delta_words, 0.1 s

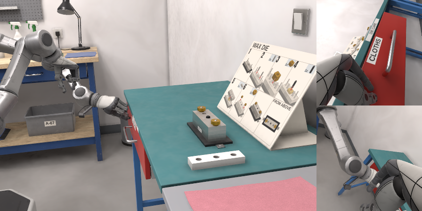R -386 325 1294, 0 100 0, 63 0 78, 16, tips 15 28 134, 16 73 135, 7 47 80, -11 43 72. L -166 495 1382, 73 67 14, -57 48 67, 0, tips 16 -38 134, 17 -61 135, 6 -47 80, -11 -43 71. Base. Camera 1278, -1 31 95, 100 4 0

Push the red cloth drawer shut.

R right 1 down 1 close 1t500500500i500500500m500500499r500500500 L left 16 near 2 tipaway 0 open 14t498508500i497481501m500500500r500500500 B500500500
